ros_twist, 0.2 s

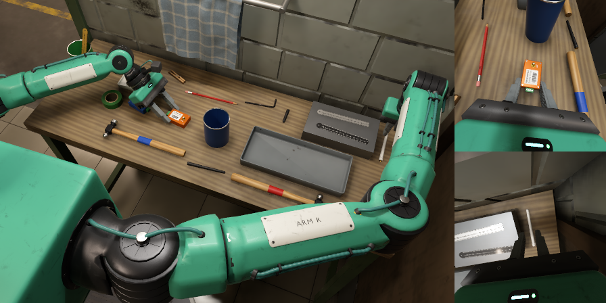R 668 -661 70, 13 -1 -99, -9 -100 0, 22. L 575 -36 17, -12 -66 -74, -98 18 0, 39. Base. Camera -38 -409 911, 51 16 -85, 31 -95 1

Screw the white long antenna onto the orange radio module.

right_twist: {linear: {x: 0.016, y: -0.004, z: -0.089}, angular: {x: 0.00, y: 0.00, z: 0.00}}
right_gripper: {position: 0.022}
left_twist: {linear: {x: 0.000, y: 0.000, z: 0.000}, angular: {x: 0.00, y: 0.00, z: 0.00}}
left_gripper: {position: 0.029}
cmd_vel: {linear: {x: 0.000, y: 0.000}, angular: {z: 0.00}}
